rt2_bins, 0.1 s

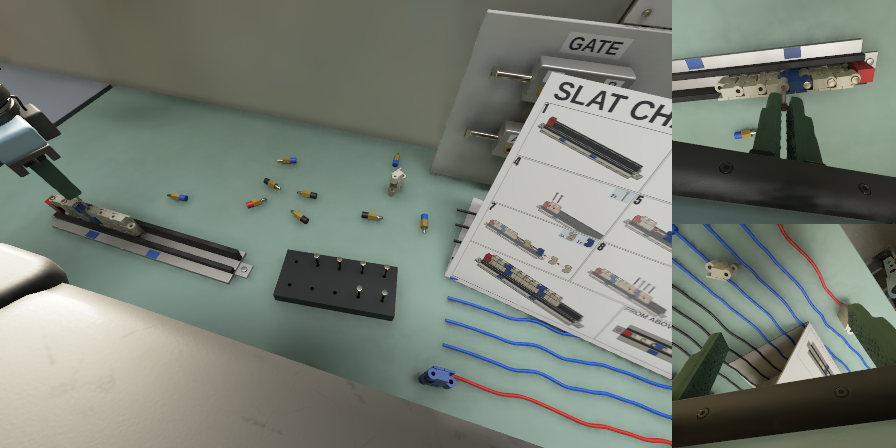R 337 -574 156, 1 1 -100, -86 51 0, 110. L 355 502 108, 0 -1 -100, 34 94 -1, 7. Base. Head 17 54. Camera 189 22 436, 56 17 -81, 30 -95 0

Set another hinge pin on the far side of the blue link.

0 128 128 128 128 128 128 0 128 128 120 128 128 130 255 128 128 128 128 128
